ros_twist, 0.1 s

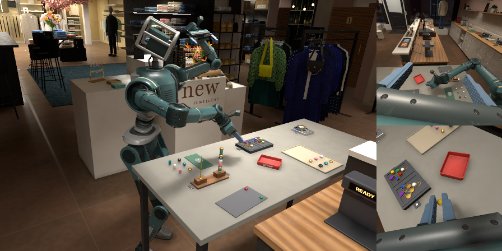R 541 -93 106, 64 24 -73, 34 -94 -1, 13. L 292 91 565, 61 -74 -29, -79 -60 -13, 110. Base. Camera 628 -1444 697, -25 90 -37, 96 28 3

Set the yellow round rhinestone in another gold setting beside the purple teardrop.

right_twist: {linear: {x: -0.017, y: 0.214, z: -0.098}, angular: {x: -0.02, y: -0.07, z: 0.23}}
right_gripper: {position: 0.011}
left_twist: {linear: {x: 0.000, y: 0.000, z: 0.000}, angular: {x: 0.00, y: 0.00, z: 0.00}}
left_gripper: {position: 0.110}
cmd_vel: {linear: {x: 0.000, y: 0.000}, angular: {z: 0.00}}
